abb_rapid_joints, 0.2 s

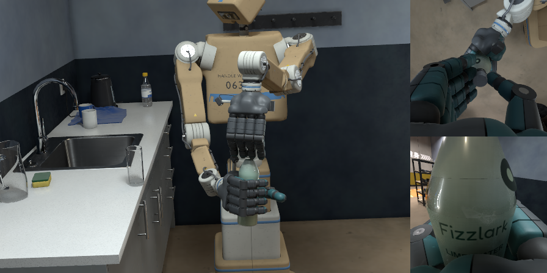R joints 34 -2 50 -63 28 145, 784 4 121, 81 58 8, 57 -81 14, 11, tips 0 -65 179, 43 -28 143, 14 -28 143, -14 -28 143, -43 -28 143. L joints 80 -4 42 13 -105 8, 704 -27 256, 16 -7 -98, -93 31 -17, 19, tips 0 29 179, 43 -15 184, 14 -15 184, -14 -15 184, -43 -15 184. Torso joints 627. Camera 2326 -108 772, -96 -3 -28, -2 100 -5
T_ROB_R: MoveAbsJ [34.5,-1.9,49.6,-63.0,28.1,145.3], vmax, fine, tool0;
T_ROB_R: g_MoveTo 11.1;
T_ROB_R: Set_thumb [0.0,-65.3,178.9];
T_ROB_R: Set_index [42.7,-28.4,142.5];
T_ROB_R: Set_middle [14.2,-28.4,142.5];
T_ROB_R: Set_ring [-14.2,-28.4,142.5];
T_ROB_R: Set_little [-42.7,-28.4,142.5];
T_ROB_L: MoveAbsJ [79.5,-3.6,42.2,13.0,-105.1,8.0], vmax, fine, tool0;
T_ROB_L: g_MoveTo 18.6;
T_ROB_L: Set_thumb [0.0,29.4,179.5];
T_ROB_L: Set_index [42.7,-15.0,183.6];
T_ROB_L: Set_middle [14.2,-14.9,183.6];
T_ROB_L: Set_ring [-14.2,-15.1,183.6];
T_ROB_L: Set_little [-42.7,-14.9,183.6];
Set_torso [627.1];

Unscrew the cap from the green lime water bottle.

T_ROB_R: MoveAbsJ [34.4,-1.9,49.8,-63.3,28.1,145.5], vmax, fine, tool0;
T_ROB_R: g_MoveTo 0.0;
T_ROB_R: Set_thumb [0.0,-65.0,179.7];
T_ROB_R: Set_index [42.7,-34.1,133.3];
T_ROB_R: Set_middle [14.2,-34.1,133.3];
T_ROB_R: Set_ring [-14.2,-34.1,133.3];
T_ROB_R: Set_little [-42.7,-34.1,133.3];
T_ROB_L: MoveAbsJ [79.0,-3.5,43.3,12.9,-105.4,34.4], vmax, fine, tool0;
T_ROB_L: g_MoveTo 3.8;
T_ROB_L: Set_thumb [0.0,0.5,167.5];
T_ROB_L: Set_index [42.7,-1.7,178.0];
T_ROB_L: Set_middle [14.2,-1.7,178.0];
T_ROB_L: Set_ring [-14.2,-1.7,178.0];
T_ROB_L: Set_little [-42.7,-1.7,178.0];
